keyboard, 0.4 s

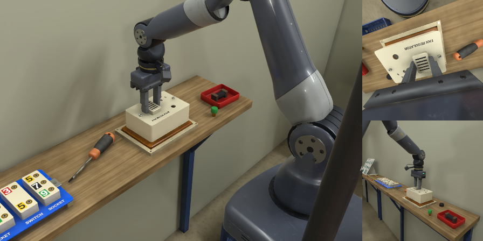R -61 622 963, 0 100 -1, -67 -1 -74, 35. Base. Camera 720, 2 57 82, 100 -4 0

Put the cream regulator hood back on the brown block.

> r4 x35
